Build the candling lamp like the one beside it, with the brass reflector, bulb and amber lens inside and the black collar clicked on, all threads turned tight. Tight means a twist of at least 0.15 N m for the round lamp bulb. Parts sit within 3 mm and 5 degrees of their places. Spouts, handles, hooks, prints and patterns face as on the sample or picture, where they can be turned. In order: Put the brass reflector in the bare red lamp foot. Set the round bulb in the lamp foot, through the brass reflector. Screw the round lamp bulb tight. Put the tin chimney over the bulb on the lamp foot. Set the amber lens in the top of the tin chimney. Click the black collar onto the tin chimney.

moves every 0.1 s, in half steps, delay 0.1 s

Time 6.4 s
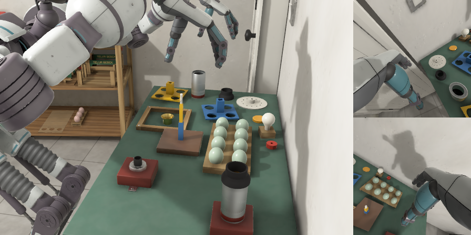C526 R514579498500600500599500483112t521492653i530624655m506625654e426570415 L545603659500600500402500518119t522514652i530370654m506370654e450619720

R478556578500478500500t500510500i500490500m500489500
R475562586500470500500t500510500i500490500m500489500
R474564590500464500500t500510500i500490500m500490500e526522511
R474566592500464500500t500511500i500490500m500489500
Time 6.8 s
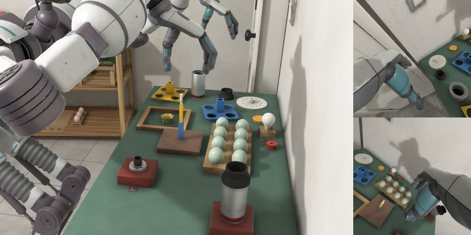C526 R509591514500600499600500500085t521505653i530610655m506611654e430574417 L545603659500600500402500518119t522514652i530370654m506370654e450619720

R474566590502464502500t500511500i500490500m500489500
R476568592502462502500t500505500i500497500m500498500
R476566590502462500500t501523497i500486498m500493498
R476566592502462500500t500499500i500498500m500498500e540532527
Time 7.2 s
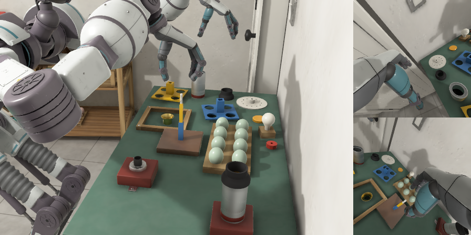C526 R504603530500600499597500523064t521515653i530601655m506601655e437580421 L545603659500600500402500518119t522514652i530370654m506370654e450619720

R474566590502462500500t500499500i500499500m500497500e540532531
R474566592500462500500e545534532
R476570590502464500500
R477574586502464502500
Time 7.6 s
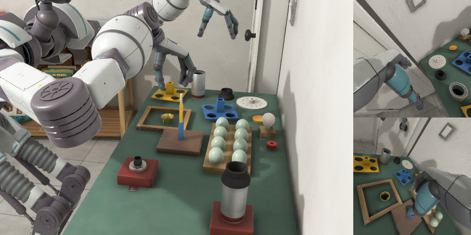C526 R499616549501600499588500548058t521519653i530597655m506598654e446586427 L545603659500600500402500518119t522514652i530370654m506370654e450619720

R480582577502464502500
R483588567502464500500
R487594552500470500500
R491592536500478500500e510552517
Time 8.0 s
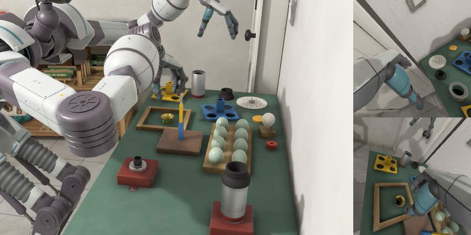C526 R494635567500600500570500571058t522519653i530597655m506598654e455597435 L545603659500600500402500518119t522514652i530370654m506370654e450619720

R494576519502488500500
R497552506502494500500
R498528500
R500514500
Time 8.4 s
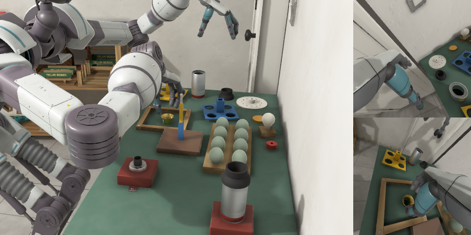C526 R493649571500600500564500577058t522519653i530597655m506598654e456606437 L545603659500600500402500518119t522514652i530370654m506370654e450619720

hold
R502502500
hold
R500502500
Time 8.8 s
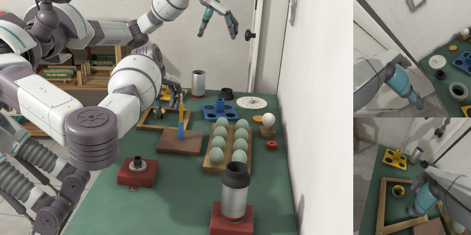C526 R493650571500600500564500577058t522519653i530597655m506598654e455607437 L545603659500600500402500518119t522514652i530370654m506370654e450619720

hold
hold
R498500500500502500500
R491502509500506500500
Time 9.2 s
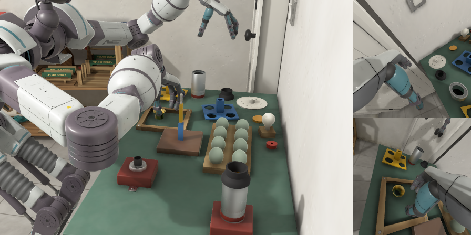C526 R493650571500600500564500577058t522519653i530597655m506598654e455607437 L545603659500600500402500518119t522514652i530370654m506370654e450619720

R485506520500512500500
R480510529500518500500
R478512531500524500500
R478516529500526500500
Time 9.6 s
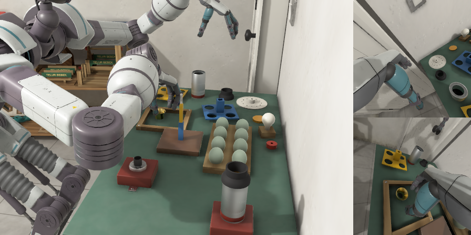C526 R490652575500600500571500570058t522519653i530597655m506598654e458609441 L545603659500600500402500518119t522514652i530370654m506370654e450619720

R479520525500528498500
R486530516500526498500
R495534507500524500500
R500530500500516500500
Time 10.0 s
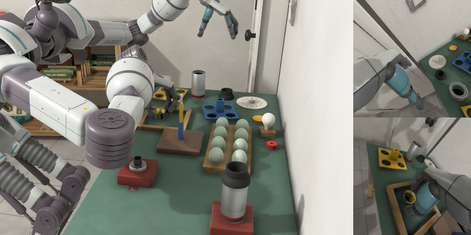C526 R486657579500600500584500555058t522519653i530597655m506598654e463614448 L545603659500600500402500518119t522514652i530370654m506370654e450619720

R502520498500508500500
R500512500
hold
hold
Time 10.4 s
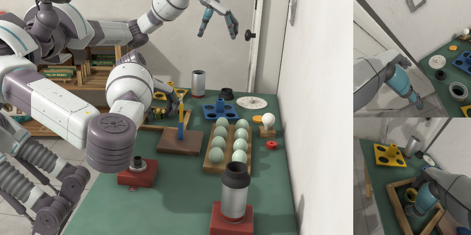C526 R486661579500600501587500550058t522519653i530597655m506598654e463617450 L545603659500600500402500518119t522514652i530370654m506370654e450619720

hold
R500502498
R500504498
R500504500
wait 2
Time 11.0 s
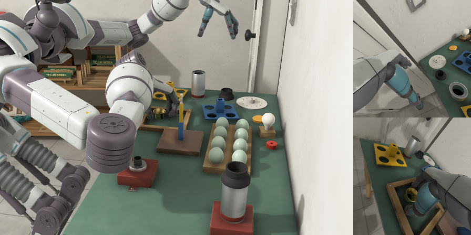C526 R486661579500600501586500550058t522519653i530597655m506598654e463617449 L545603659500600500402500518119t522514652i530370654m506370654e450619720

R498498502t500503500i500497500m500497500
R497494506t500504500i500495500m500496500
R495494509t500504500i500495500m500496500
R495496511t500504500i500495500m500496500
R495500511t500503500i500495500m500496500
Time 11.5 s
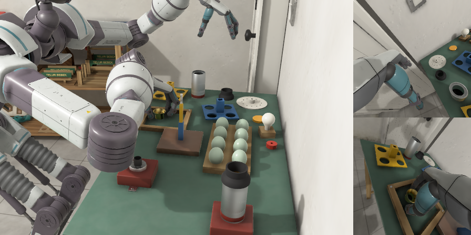C526 R486660580500600501586500550051t522522653i530593655m506594654e464617451 L545603659500600500402500518119t522514652i530370654m506370654e450619720

R497500508t500503500i500495500m500496500
R499500504t500503500i500495500m500496500
Rt500503500i500495500m500496500
Rt500503500i500495500m500496500
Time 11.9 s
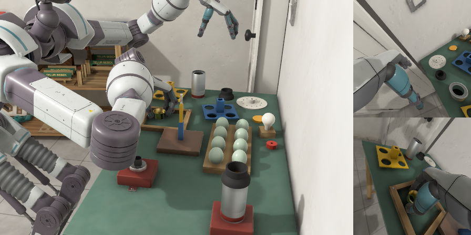C526 R485660582500600500586500550042t522526653i530587655m506589654e465617452 L545603659500600500402500518119t522514652i530370654m506370654e450619720

Rt500504500i500495500m500496500
Ri500495500m500496500
Rt499504500i500495500m500496500
Rt499504500i500495500m500496500
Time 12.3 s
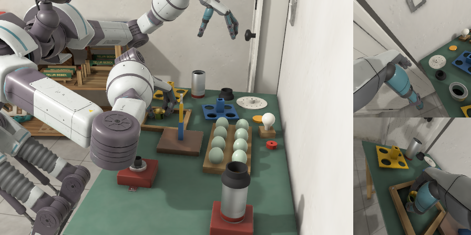C526 R485660582500600500586500550032t522529653i530581655m506584654e465617452 L545603659500600500402500518119t522514652i530370654m506370654e450619720

Rt500504500i500495500m500496500
Rt500499500i500494500m500501500
Rt500502500i500499500m500500499
Rt500506499i500498499m500499500
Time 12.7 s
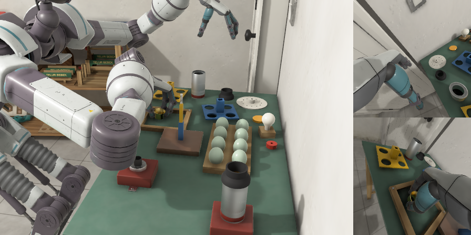C526 R485660582500600500586500550026t521531653i530575655m506581654e465617452 L545603659500600500402500518119t522514652i530370654m506370654e450619720

R500490500t501510498i500497498m500497499
R500478500i500496498m500496499
R497456496t500508498i500495498m500494498
R496436488i500495499
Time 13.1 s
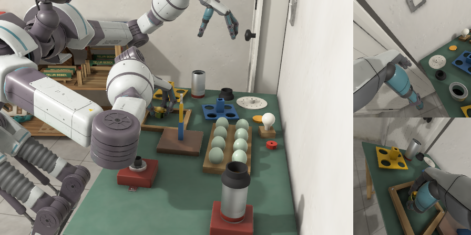C526 R485658582500600501586500550022t522535653i530573654m506582654e465616452 L545603659500600500402500518119t522514652i530370654m506370654e450619720

R496416468m500495499
R493412446i500496499
R490422423
R488438407e434452416
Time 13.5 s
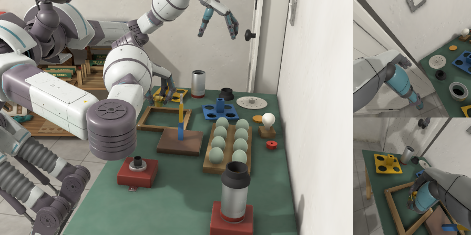C526 R484643576500600501586499550021t522534653i530572654m505581655e464606447 L545603660500600500402500518119t522514652i530370654m506370654e450619720

R486458395e415464406
R485470389e398476402
R485482385e385488404
R485490385e375492408
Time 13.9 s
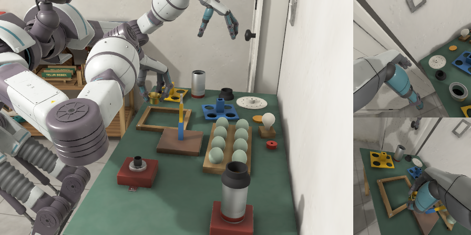C526 R482633556500600501586499550021t522534653i530572654m505581655e447599428 L545603659500600500402500518119t522514652i530370654m506370654e450620720

R485498385e368494419
R485502387e363496425
R487504387e356492432
R487506385
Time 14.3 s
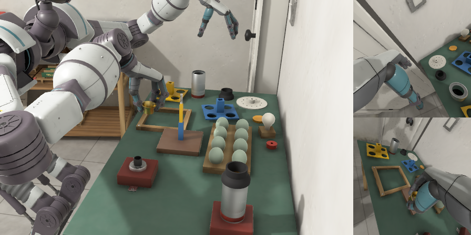C526 R478631532500600501586499550021t522535653i530572654m505581655e419598410 L545603659500600500402500518119t522514652i530370654m506370654e450619720

R487508385498500500500
R487510387
R489512386
R491514388i499497499m501494498
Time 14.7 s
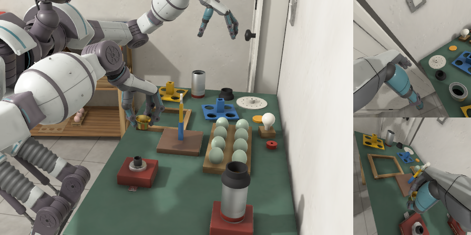C526 R476633508500600500586499550021t522535653i530572654m505581655e389596400 L545603659500600500402500518119t522514652i530370654m506370654e450619720

R493520398
R495524414
R497526444
R498524472
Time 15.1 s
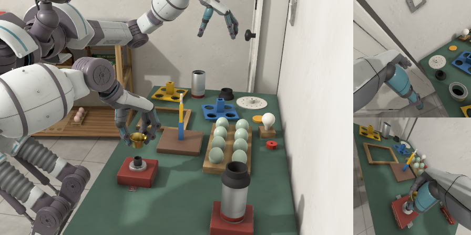C526 R474637487500600500586499550021t522534653i529572654m506581654e366593398 L545603659500600500402500518119t522514652i530370654m506370654e450619720

R501516490
R502508498
hold
R500502502
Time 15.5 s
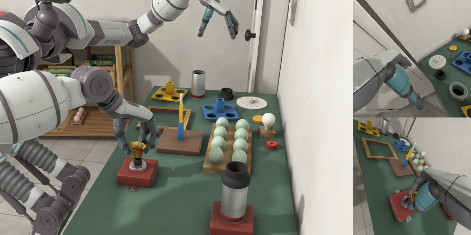C526 R474640483500600500586500550021t522534653i529572654m506581655e362592398 L545603659500600500402500518119t522514652i530370654m506370654e450619720

hold
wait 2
R499508506
R499514510
R499522510
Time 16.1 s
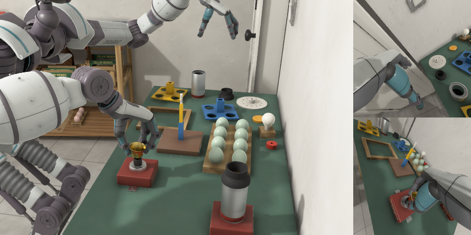C526 R474641484500600500586500550021t522534653i529572654m506581655e363593398 L545603659500600500402500518119t522514652i530370654m506370654e450619720

R499526504t499508499i500498500
R498526502
R500524500
R500518500
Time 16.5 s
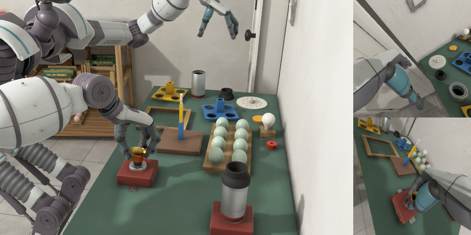C526 R474646485500600500586500550022t521534653i529572654m506581655e364594398 L545603659500600500402500518119t522514652i530370654m506370654e450619720

R500514500
R500508500
hold
hold
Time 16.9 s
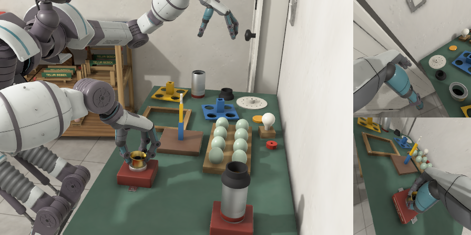C526 R474649485500600500586500550022t521534653i530572654m506581655e364594398 L545603659500600500402500518119t522514652i530370654m506370654e450619720

Rt500506498i500498499m500495498
Rt500502500i500499500m500498500
Rt500499500i500501500m500501500
hold
Rt500499500i500501500m500501500
Ri500502500m500501500
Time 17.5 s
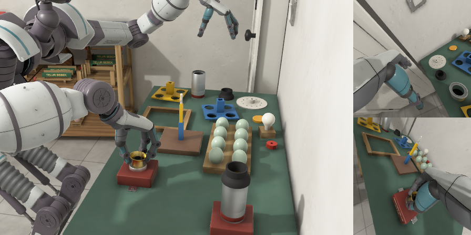C526 R474649485500600500586500550024t521533653i530573654m506582655e364594398 L545603659500600500402500518119t522514652i530370654m506370654e450619720

Rt500497500i500504500m500503500
Rt500493500i500509500m500506500
Rt500491500i500515501m500509500
Rt501491500i500516501m500510500
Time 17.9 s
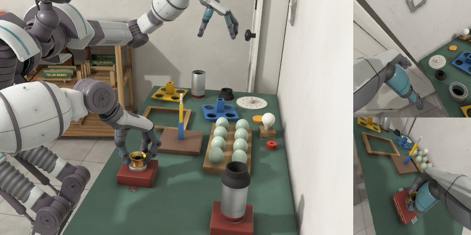C526 R474649485500600500586500550032t521529653i530578654m506586655e364594398 L545603659500600500402500518119t522514652i530370654m506370654e450619720

Rt501492500i500513500m500509500
Rt500495500m500505500
Rt500498500m500501500
hold
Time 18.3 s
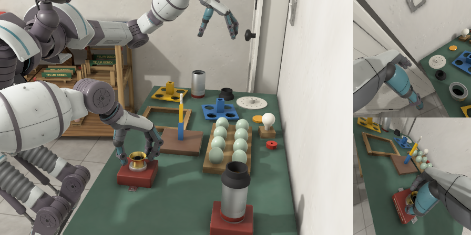C526 R474649485500600500586500550056t521519653i530595655m506597655e364594398 L545603659500600500402500518119t522514652i530370654m506370654e450619720

hold
Rt500501500
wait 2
Le495488507
Le484470518
L500498500e477454525
Le475450525
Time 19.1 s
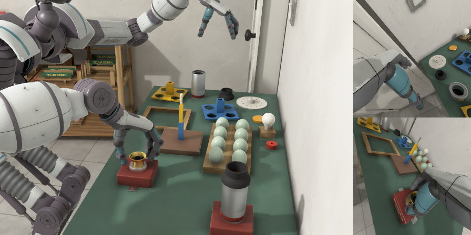C526 R474649485500600500586500550055t521520653i530596655m506596655e364594398 L545603659500600500402500518119t522514652i530370654m506370654e449617722

Le475452523
Le473456524
Le476460519
Le482462515
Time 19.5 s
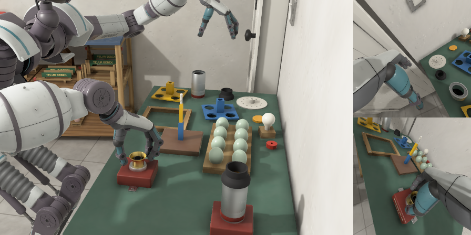C526 R474649485500600500586500550055t521520653i530596655m506596655e364594398 L545603659500600501402500518119t522514652i530370654m506370654e444607726

Le483464512
Le483466512
Le485468510
Le487472508
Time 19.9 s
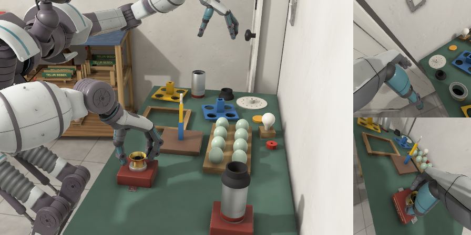C526 R474649485500600500586500550055t521520653i530596655m506596655e364594398 L545603659500600501402500518119t522514652i530370654m506370654e441600729

L500498500e487476508
Le491474505
Le491478505
Le491476505
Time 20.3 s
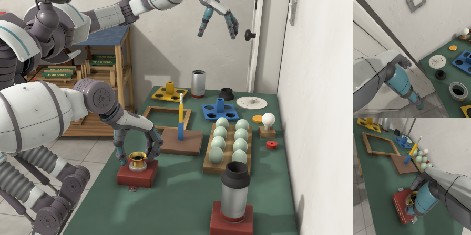C526 R474649485500600500586500550055t521520653i530596655m506596655e364594398 L545603659500600500402499518119t522514652i530370654m506370654e438594730

L500500500e489478506
Le491480505
hold
Le495482505
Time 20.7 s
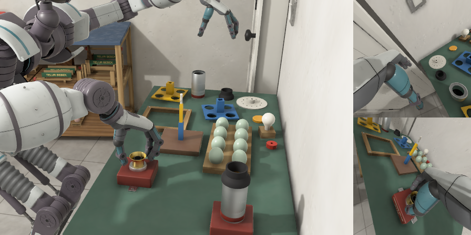C526 R474649485500600500586500550055t521520653i530596655m506596655e364594398 L545603659500600500402500518119t522514652i530370654m506370654e436590731

hold
Re500502500 Le492480503
hold
hold
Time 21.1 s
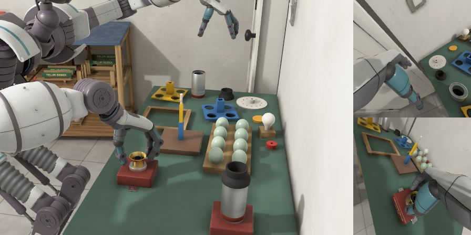C526 R474649485500600500586500550055t521520653i530596655m506596655e364594398 L545603659500600500402500518119t522514652i530370654m506370654e435587732

hold
hold
R500484500 L504504485t500499500i500501500m500501500
R500466500 L511508464500502500500t500496501i500504501m500505500e523494491
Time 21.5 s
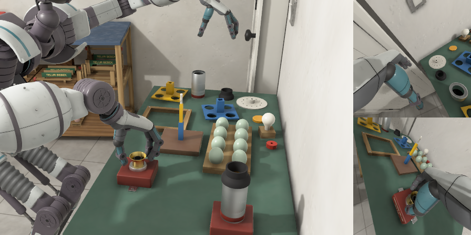C526 R474649485500600500586500550055t521520653i530596655m506596655e364594398 L545603659500600500402500518119t522514652i530370654m506370654e435586732

R499442494500502500500e500494502 L520514437502508500500t500492501i500507501m500508500e540490481
R498426486500506500500e494484499 L526516418502514500500t500490501i500509501m500510500
R493418465500512500500 L529524401500522500500t500489500i500510500m500511500
R490418441500520500500 L533522395498530498500t500490500i500510500m500511500
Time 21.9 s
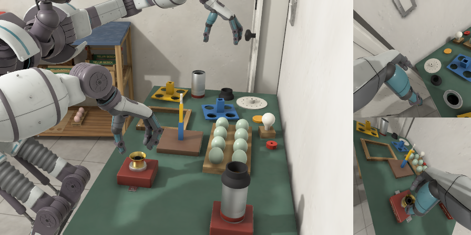C526 R474636483501600500588500548055t521520653i530596655m506596655e363593398 L550606646500600501403499524104t522504653i530380655m506380654e442584728

R486430421500530502500 L534526391500536500500t500490500i500510500m500511500
R484440409500534502500e434482507 L534524391500536500500t500490500i500510500m500511500
R483452401500536500500e431490511 L536526388500536500500t500489500i500511500m500511500e569504444
R484460397500536500500 L534526391498536498500t500489500i500510500m500511500
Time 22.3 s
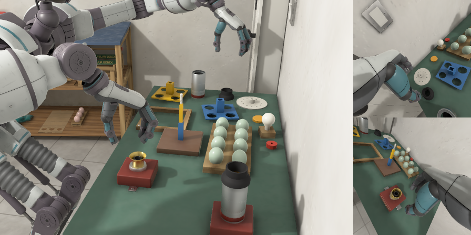C526 R471622467500600500596500529055t521520653i530596655m506596655e351588399 L556611623499600501412499547077t522491653i530393655m506394654e458585719

R484464395500536500500 L534522391498536498500t500496500i500502500m500502500
R480472394500536500500 L534526393498536500500t501479498i500513499m500507499
R482474395498536500500 L536526390498536500500t500501500i500502500m500502500e571508426
R484476393498536500500 L534528393500536500500t499501500i500502500m500503500e568508422
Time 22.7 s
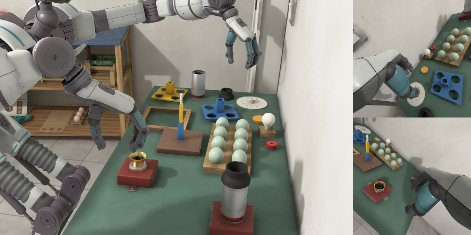C526 R467615445500600501600500503055t521520653i530596655m506596655e338586402 L564616601499600500427499569051t522476653i530405655m506403654e473587706

R482480393498536500500 L534524393500536498500t499506500e564508419
R482482391498536500500e463496511 L534526391500536498500
R480484392498536500500 L534526393498536498500t500499500
R480488394500534500500 L532534393500534500500
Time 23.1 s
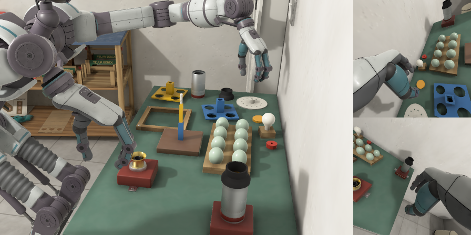C526 R463611423500600501597500478055t521520653i530596655m506596655e329584405 L571621578500600501448499585057t521481653i530404655m506403654e487588688

R482488391498534500500 L534532393500534500500
R480488396498532500500e485498506 L533536395500532500500e548516393
R481490404498526500500e489502506 L530538405498524498500e538516404
R483492416498518500500e490502503 L526538418500516498500e526514420
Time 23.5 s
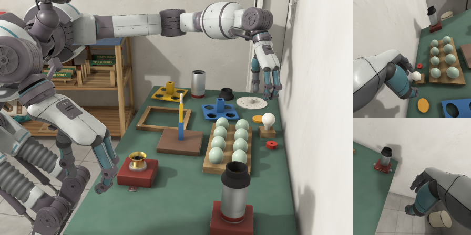C526 R459609401500600501590500455055t521520653i530596655m506596655e325583406 L578629557499600500469499595056t521480653i530404655m506404654e498593666

R488494437 L517534447
R491496459498504500500 L509528473500502498500
R495498480 L503518494
L500508500
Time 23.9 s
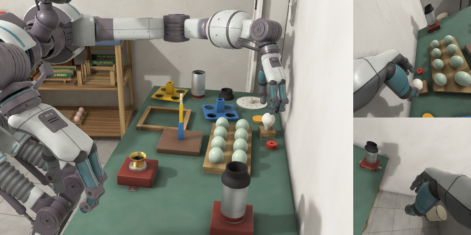C526 R457608389500600501586501450055t521520653i530596655m506596655e323583407 L581635546500600500474500597056t521480653i530404655m506404654e502596654

L500502502
hold
hold
hold
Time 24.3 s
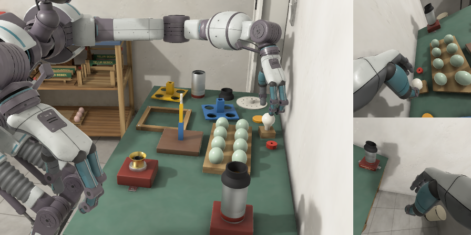C526 R457608389500600500586500450055t521520653i530596655m506596655e323583407 L581636547500600500474500597056t521480653i530404655m506404654e502596654

hold
L502516498
L502532498
L502548498
L502552500t500499500i500502500m500501500
